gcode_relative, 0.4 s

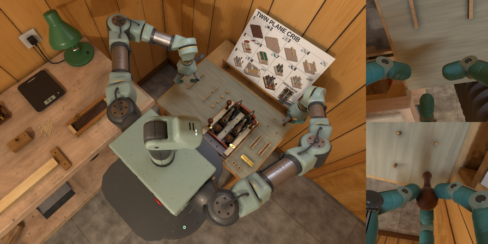R 647 -218 89, 0 0 -100, 96 -27 0, 21, tips 0 -18 146, 16 9 146, -16 9 146. L 427 287 150, 0 0 -100, 34 -94 0, 40, tips 0 28 133, 24 -14 132, -24 -14 133. Base. Camera -53 -159 1153, 28 27 -92, 70 -72 0

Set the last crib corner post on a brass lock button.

T1 G91 G1 X-74.4 Y30.6 Z50.5 A0.3 B0.1 C11.8 S6.5
T2 G91 G1 X-0.3 Y-0.3 Z0.2 A0.0 B0.0 C0.0 S39.9
